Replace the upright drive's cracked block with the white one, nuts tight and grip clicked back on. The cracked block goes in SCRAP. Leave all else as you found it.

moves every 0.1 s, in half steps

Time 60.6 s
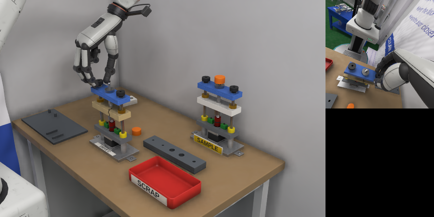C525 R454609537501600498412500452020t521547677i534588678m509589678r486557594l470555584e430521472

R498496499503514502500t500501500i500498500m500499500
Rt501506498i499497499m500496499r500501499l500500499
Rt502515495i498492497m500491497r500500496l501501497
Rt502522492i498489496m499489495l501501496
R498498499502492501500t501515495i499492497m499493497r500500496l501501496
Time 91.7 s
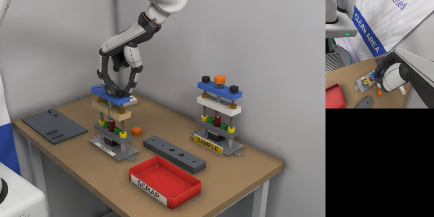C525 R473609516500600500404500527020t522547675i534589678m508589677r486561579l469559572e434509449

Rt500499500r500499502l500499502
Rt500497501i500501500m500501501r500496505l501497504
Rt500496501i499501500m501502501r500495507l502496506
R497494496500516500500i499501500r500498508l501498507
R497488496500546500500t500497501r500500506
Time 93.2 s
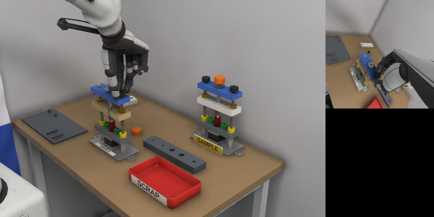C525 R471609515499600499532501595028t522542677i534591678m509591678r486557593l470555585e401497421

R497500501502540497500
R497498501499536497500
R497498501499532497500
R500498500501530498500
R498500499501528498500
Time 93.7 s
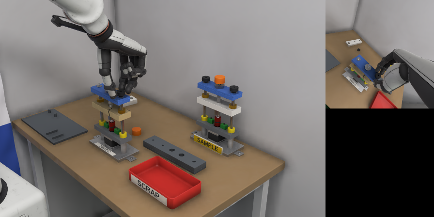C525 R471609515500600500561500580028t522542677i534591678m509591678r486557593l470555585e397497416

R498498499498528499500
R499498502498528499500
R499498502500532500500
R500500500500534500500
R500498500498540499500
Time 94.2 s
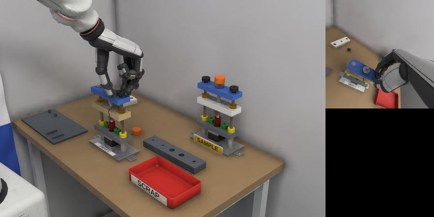C525 R471609516499600500581501558028t522542677i534591678m509591678r486557593l470555585e397497416

R500498500498546499500
R500500500499556497500
R500500500498570499500
R501500503498582499500
R501500503498590499500
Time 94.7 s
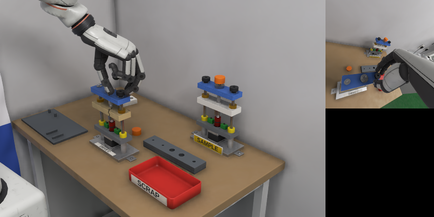C525 R471609516500600501600500499028t522542677i534591678m509591678r486557593l470555585e402497424

R499502502497598501500
R499502502497604501500
R499504502497608501500
R500504500498608503500
R501504498498608503500
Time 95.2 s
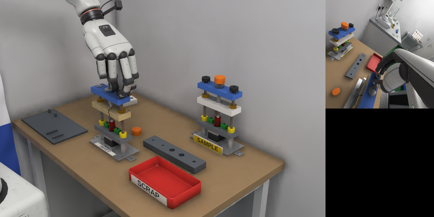C525 R472609517501600501555500416028t522542677i534591678m509591678r486557594l470555585e412503451

R501502498498610503500
R500504500500610504500
R501504498500610504500
R502502497501606503500
R502500497503606504500
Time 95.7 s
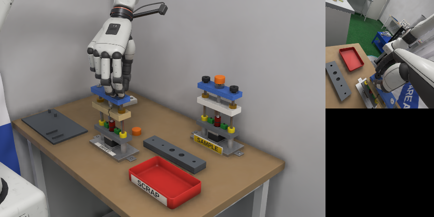C525 R472609517502600499457500410028t522542677i534591678m509591678r486557594l470555585e427515466

R500500496503608504500
R500500496503608504500
R500498496503598502500t500504500i500497500m500497500
R500496496505570503500t500506500i500495500m500495500
R498496499505540503500m500495500
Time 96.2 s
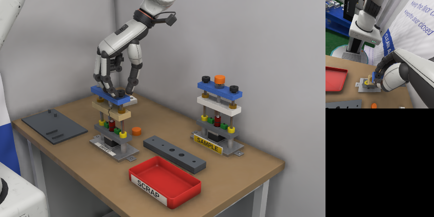C525 R473609516500600498405500470021t522546677i534588678m509588678r486557594l470555585e436515460

Rt500505500i500495500m500495500
Rt500505499i500498500m500498499
Rt501514496i499494498m500494497r500501496l501501497
Rt502522492i498490496m499491495r500500496l501501496
R499498497502494501500t502523491i498488495m499490495r500500496
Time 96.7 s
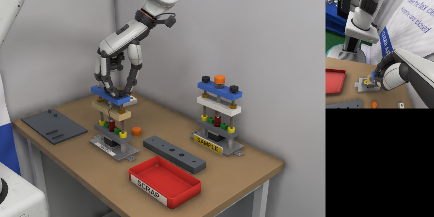C525 R473609516500600500404500473015t522550676i534586678m509586677r486557590l470556581e436515459

R498498499500470500500t501520493i498488496m499490496r500500496l501501496
R497496501500440500500t501516495i498490497m500492497r500500496
R496496500500414500500t500518494i498490497m500491497r500501496l501501497
R496498500500400500500t500521493i497489497m500490497r500501496l500500497
R496498500498394499500t500523492i497488496m500490496r500501496l500500497
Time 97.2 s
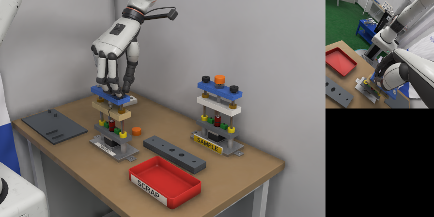C525 R472609517499600501443500418014t523550676i534585678m508584677r486558584l470557577e432516464

R496496500498394499500r499501496l500501497
R496496500499392497500r499501497l500501497
R496498500499392497500
R497496498498390499500t499522492r500502498l500501498
R497496498498392499500
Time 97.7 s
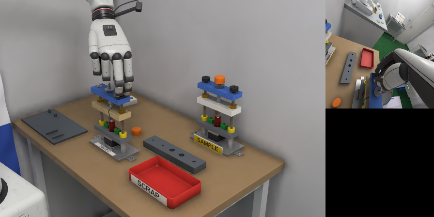C525 R472609517499600500539500408013t523550676i534585678m508584677r486560580l469559573e418508459

R497496498501392498500
R497496496501392498500
R497496496501392498500
R497496496503394499500
R497496496503398499500
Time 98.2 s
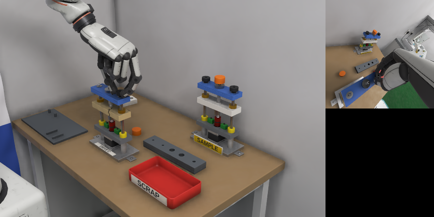C525 R471609516499600499598500483013t523550676i534585678m508584677r486560580l469559572e406498435

R497496496503400499500
R497496496503412499500
R497496496504424500500t498522492r499501499
R497498496504436500500
R499496497503450499500
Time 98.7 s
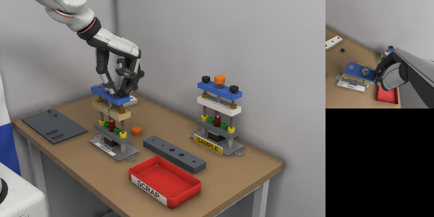C525 R471609516500600499585500553013t521550676i534585678m508585678r485561579l469559572e398497417

R499496497502458501500
R499498497502464501500
R501498498502468501500
R501496498502470501500
R501496498502472501500
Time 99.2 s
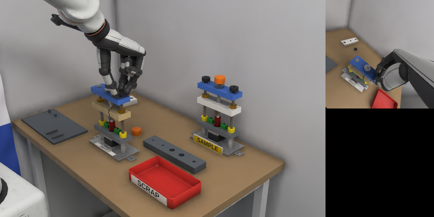C525 R471609515500600499564501577013t521550676i534585678m508585678r485561579l469559572e397497416

R501498498502472501500
R501498498502472501500
R501498498502470501500
R501498498500466500500
R501498498500462500500
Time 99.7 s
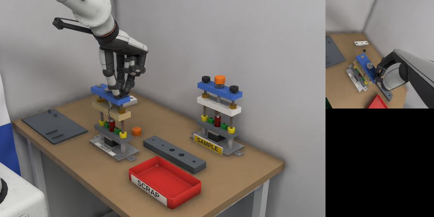C525 R471609515501600499538501592013t521550676i534585678m508585678r485561579l469559572e399497418

R501498498502456501500
R501498498502450501500
R503498499502444501500t501521493
R503498499499434502500
R503498499499426502500t501517495i498490497m500491497
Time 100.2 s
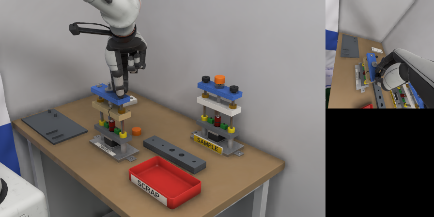C525 R472609515501600500486500599014t521550676i534585678m508585677r485561579l469559572e408497426

R503498499501444503500t500507498i499496499m500497499
R501498498501470503500t499500500i500501500m500501500
R501498498500488500500t499499500i500501500m500502500
Ri500502500m500503500
Rt499499499i500502500m500503500
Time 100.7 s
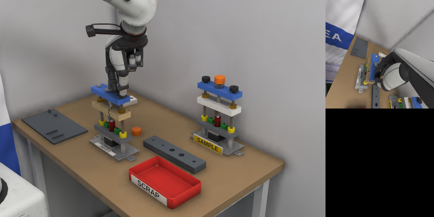C525 R472609516500600501466499594019t521547676i534588678m508587678r485561579l469559572e415499430

Rt499497499i500504500m500504500
hold
Rt500498500
R497496498500512500500t501498501i499500500r500498506l501498505
R497492498500536500500t501498501i500499500r501498505l500498504
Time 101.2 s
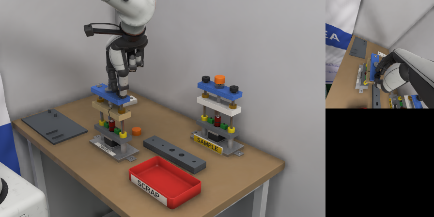C525 R472609516500600500473500596026t521544676i533591678m508591678r486559582l469558575e414498430

R497490498500556500500t501498501i500499500m501500500r501497510l500497508
R497496498500566500500i501500500r501499506l500499505
R497502498501566498500i500501500r499500505l501500504
R497504498499560497500m500501500r499500503l501500502
R498502499499550497500r499500503l501500502
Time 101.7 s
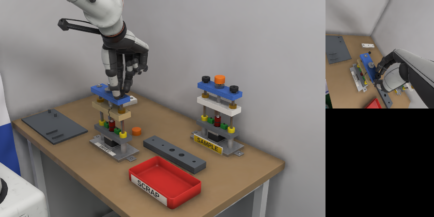C525 R471609515499600500529501596027t521542677i534591678m509591678r486558591l469556582e402497421

R498500499501542498500l500500502
R498500499501538498500r500499502l500500502
R498498499499534497500
R498498499499530497500l501499501
R498498499499528497500l501499501
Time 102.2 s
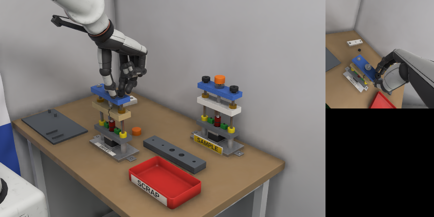C525 R471609515500600500558500581028t521542677i534591678m509591678r486557594l469556584e397497417

R498500499499526497500
R499498502500528500500
R500498500500530500500
R500498500500532500500
R500498500500534500500
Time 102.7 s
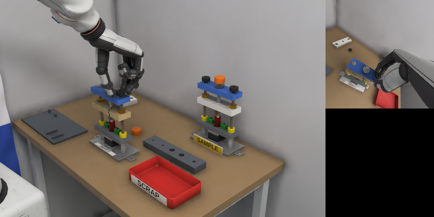C525 R471609516499600500579500562028t521542677i534591678m509591678r486557594l470555585e397497416

R500500500498542499500
R500500500498550499500
R499500502498562499500
R499500502498578499500
R501500503498590499500
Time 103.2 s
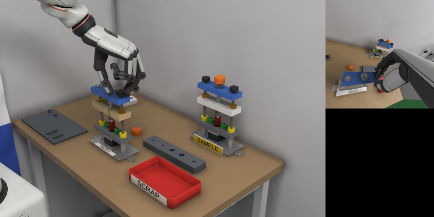C525 R471609516500600501600500508028t521542677i534591678m509591678r486557594l470555585e401497422

R501502503498598499500
R499502502497602501500
R500502500496604503500
R500504500496606503500
R500504500498608503500
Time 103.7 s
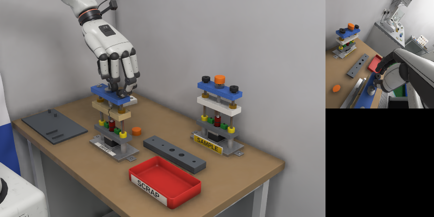C525 R472609517501600501563500422028t521542677i534591678m509591678r486557594l470555585e410502448

R500504500498608503500
R501504498498606503500
R501504498500606504500
R502502497501606503500
R502502497501606503500
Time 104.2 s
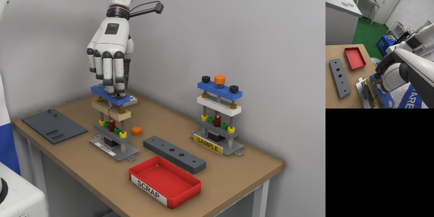C525 R472609517502600499468500405028t521542677i534591678m509591678r486557594l470555585e425514465

R500502496503606504500
R500500496503604504500
R500498496503604504500
R500498496505590503500t500506500i500495500m500495500
R499498497505560503500
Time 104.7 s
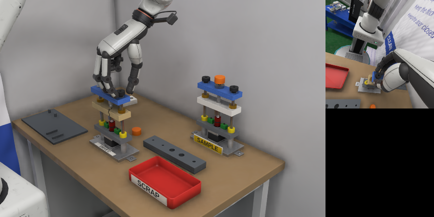C525 R473609516501600498406500466023t521545677i534589678m509589678r486557594l470555585e436516461

R498496499505530503500i500495500m500495500
R498498499503512502500i500499500m500499500
Rt501509497i499496498m500496498r500501498l500500498
Rt502518494i498491497m500492496r500500496l501500496
Rt502524491i498489496m499490495r500500496l501501496
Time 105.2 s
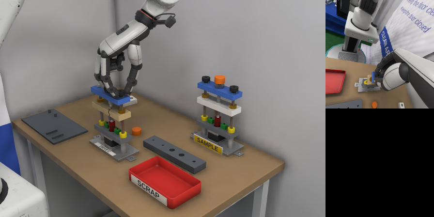C525 R472609516500600500403500474016t522549676i534586678m509586677r486557592l470555583e436515458

R498496499502486501500t502516494i499492497m499493497r500500496l501501496
R498496499502458501500t501515495r500500496l501501496
R497496501500430500500t501517494i498491497m500493497r500501496
R496496503499408497500t501520493m500492496r500501496l501501497
R495496502498394499500t501521493i498490497m500491496r500501496l500501497
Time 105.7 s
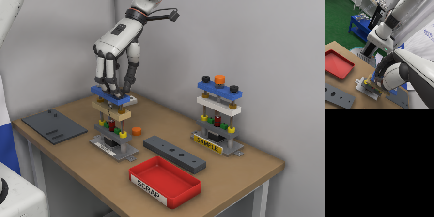C525 R472609517500600501433501426014t522550676i534586677m508585677r486558585l470557576e434517464

R496496500498390499500r500501496l500501497
R496496500498390499500r500501496l500501497
R496496500498390499500
R497496498498390499500m500492497r499502498l500501498
R495494497499390497500
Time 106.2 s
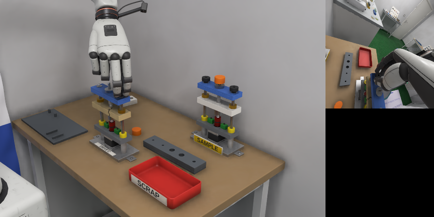C525 R472610517499600500529500404014t522550676i534585677m508585677r486559580l469559573e419510461

R495494497501390498500
R497496496500390500500t500520493r500502499
R497496496500392500500
R497494496501392498500
R498496495503396499500
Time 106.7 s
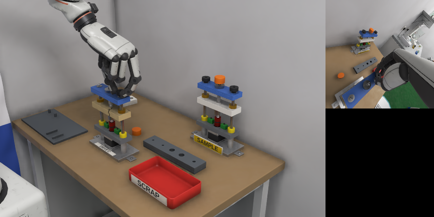C525 R471609516499600499596500474014t522551676i534585677m508585677r486561579l469559572e407499438

R498496495503398499500
R498496495503402499500
R498496495503416499500
R499496497503432499500
R499496497503444499500
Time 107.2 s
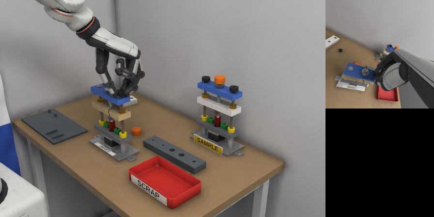C525 R471610516500600498587501549013t522551676i534585677m508586677r486561579l469559572e399497418

R499496497504454500500
R499496497503462502500
R501496498502466501500
R501496498502468501500
R501496498502472501500
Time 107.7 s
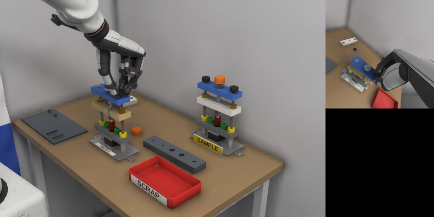C525 R471609515500600499565500576014t521551676i534585677m508586677r486561579l469559572e397497416

R501496498500472500500
R501496498500472500500
R501496498502470501500
R501496498502468501500
R501496498502464501500
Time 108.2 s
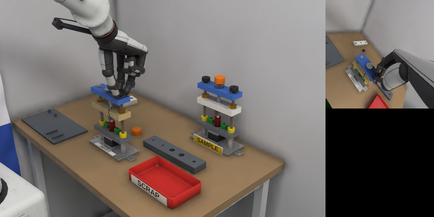C525 R471609515500600500542500591014t521551676i534585677m508586677r486561579l469559572e398497418

R501496498500458500500
R503496499500454500500
R503496499501446503500
R503496499501438503500t499520493
R503496499501426503500
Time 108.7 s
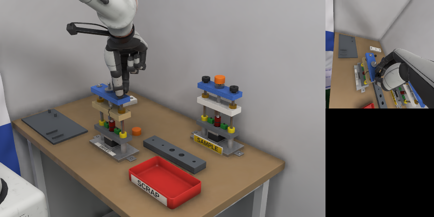C525 R472609515501600500492500600014t521550676i534585677m508585677r486561579l469559572e406497425

R502496501500414500500
R502496501499404502500
R503496502499396502500
R503498502498392503500
R501498503496392503500t500517494i498491497m500493497
